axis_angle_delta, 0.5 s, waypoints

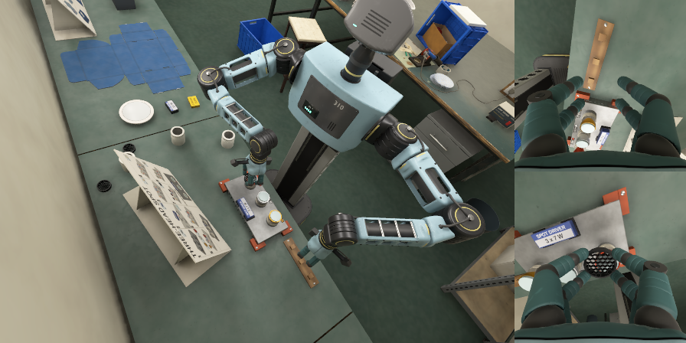R 360 -47 120, 1 1 -100, -54 -84 -1, 29, tips 19 -23 130, 19 23 130, -19 22 131, -19 -22 131. L 418 286 152, 0 0 -100, 100 1 0, 46, tips 19 31 131, 19 -31 131, -19 -32 131, -19 31 131. Base. Camera 798 191 944, -49 -25 -84, -69 70 19

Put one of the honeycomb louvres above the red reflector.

right position: -2.1 -0.3 -0.4; rotation: -0.05 0.48 -0.88 2.2; gripper: 1.5; thumb: 0.0 0.8 -0.2; index: 0.0 -1.3 -0.4; middle: 0.0 -1.4 -0.4; ring: 0.0 1.4 -0.4
left position: 0.0 0.0 0.0; rotation: 0.93 -0.37 0.01 0.1; gripper: 4.6; thumb: 0.1 0.0 0.0; index: 0.0 0.0 0.0; middle: 0.0 0.0 0.0; ring: 0.0 0.0 0.0
